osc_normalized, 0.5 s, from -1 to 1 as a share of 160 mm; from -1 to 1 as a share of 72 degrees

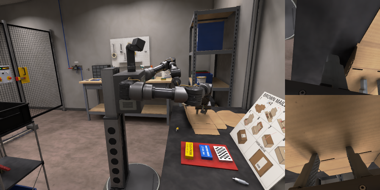R 581 81 18, 3 58 -81, -100 4 0, 50. L 430 186 46, 14 -25 -96, 99 -1 15, 0. Base. Camera 281 -1149 476, -13 96 -24, 99 13 -5

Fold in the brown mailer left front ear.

[0.000, 0.000, 0.000, 0.000, 0.000, 0.000, 0.05, 0.012, 0.011, -0.005, -0.004, -0.002, -0.003, 1.00, 0.000, 0.000, 0.000]
